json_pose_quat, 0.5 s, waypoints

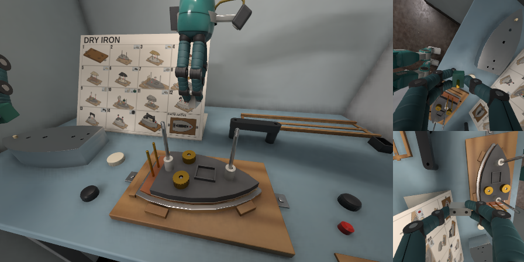R 474 -51 152, 0 2 -100, -92 39 1, 30, tips 0 -23 145, 12 20 146, -12 28 147. L 373 211 172, 1 0 -100, 98 17 1, 17, tips 0 17 145, 12 -17 146, -12 -17 146. Base. Head -8 32. Camera 196 -12 227, 84 -12 -53, -14 -99 0
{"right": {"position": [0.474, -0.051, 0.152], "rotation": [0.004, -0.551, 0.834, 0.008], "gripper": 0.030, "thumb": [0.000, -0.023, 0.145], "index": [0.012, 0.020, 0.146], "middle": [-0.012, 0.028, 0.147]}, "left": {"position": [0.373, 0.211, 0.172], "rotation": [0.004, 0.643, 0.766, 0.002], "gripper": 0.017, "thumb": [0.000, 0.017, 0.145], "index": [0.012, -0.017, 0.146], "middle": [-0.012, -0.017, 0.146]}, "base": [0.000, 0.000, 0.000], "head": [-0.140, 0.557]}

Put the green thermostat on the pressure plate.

{"right": {"position": [0.392, 0.033, 0.166], "rotation": [0.004, -0.610, 0.793, 0.014], "gripper": 0.015, "thumb": [0.000, -0.014, 0.142], "middle": [-0.012, 0.013, 0.143]}, "left": {"gripper": 0.002, "thumb": [0.000, 0.005, 0.141], "index": [0.012, -0.007, 0.143], "middle": [-0.012, -0.007, 0.143]}, "head": [-0.141, 0.556]}
